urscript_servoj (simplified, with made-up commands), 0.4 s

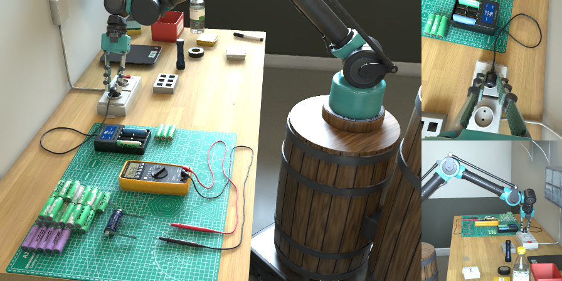R joints -42 47 117 29 91 -92, 700 573 83, -33 35 -88, 72 70 0, 23. Camera -574 1185 813, 65 -52 -56, -62 -79 1
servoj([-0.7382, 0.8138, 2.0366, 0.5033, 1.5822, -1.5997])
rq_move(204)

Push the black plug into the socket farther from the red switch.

servoj([-0.7384, 0.8146, 2.0358, 0.5035, 1.5843, -1.6005])
rq_move(164)
